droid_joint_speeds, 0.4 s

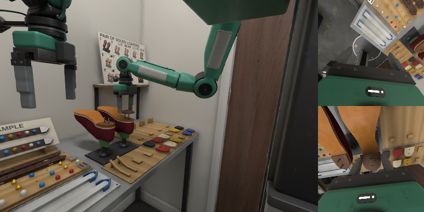R joints 15 17 -27 99 22 -104 29, 510 -183 195, 0 0 -100, 0 -100 0, 58. L joints 47 52 -81 135 -127 89 -69, 340 193 301, 0 0 -100, 50 -86 0, 110. Torso joints 924. Base. Camera -37 343 353, 55 -82 -18, -83 -56 5

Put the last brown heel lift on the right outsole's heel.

[-0.01, 0.00, -0.01, -0.04, -0.01, 0.05, -0.01, 0.56, 0.00, 0.00, 0.00, 0.00, 0.00, 0.00, 0.00, 0.00, 0.000, 0.000, 0.000, 0.000]
